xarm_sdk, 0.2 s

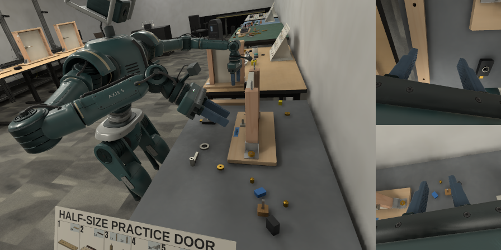R 525 -309 1095, 81 7 -58, 9 -100 0, 38. L 463 491 918, 0 -2 -100, -25 -97 2, 74. Base. Camera 625 -840 1378, -32 82 -48, 95 29 -14
right.set_servo_cartesian([524.6, -309.3, 1095.2, 179.6, -54.4, 5.7])
right.set_gripper_position(293)
left.set_servo_cartesian([463.1, 491.3, 918.4, 178.7, -0.4, -14.3])
left.set_gripper_position(569)
base.move(0.0, 0.0, 0.0)

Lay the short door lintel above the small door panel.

right.set_servo_cartesian([524.5, -309.2, 1095.3, 179.5, -54.4, 5.7])
left.set_servo_cartesian([442.6, 518.3, 875.0, 179.0, -0.2, -8.3])
base.move(0.2, 0.3, 0.0)
